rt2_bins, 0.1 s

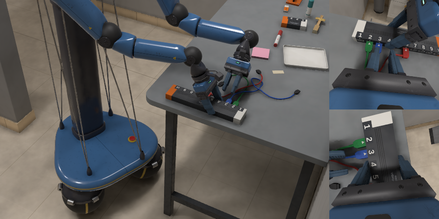R 601 197 21, 46 20 -87, 39 -92 0, 70. L 584 285 49, 32 -73 -60, -92 -40 1, 26. Base. Camera 1512 -795 1174, -58 47 -66, 62 78 1

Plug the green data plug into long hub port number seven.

0 128 128 128 128 128 128 93 137 132 124 124 126 128 185 128 128 128
